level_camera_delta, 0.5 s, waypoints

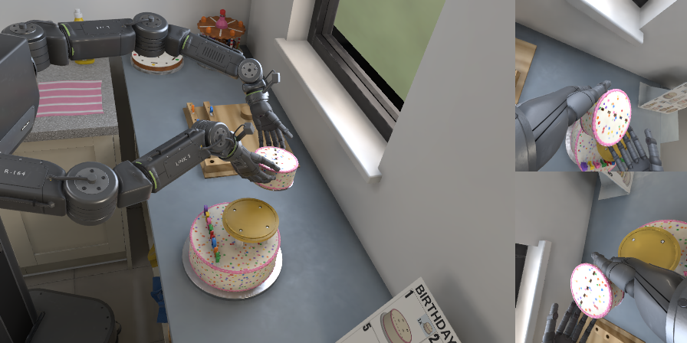R 109 745 890, 54 27 80, 36 78 -51, 16, tips 58 74 72, 26 99 98, 5 105 103, -16 100 99, -36 84 85. L 124 744 949, -1 27 -96, -59 -78 -21, 16, tips 58 -74 73, 26 -99 98, 4 -106 103, -17 -99 99, -37 -85 85. Base. Camera 1909, 8 67 74, 99 -12 0

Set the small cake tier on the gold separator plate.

R501499506501499499485i500500501m500487506r500500500l500500500 L500499498498501500485t500500500i500501500m501513505r500499500l500500500 B500500500
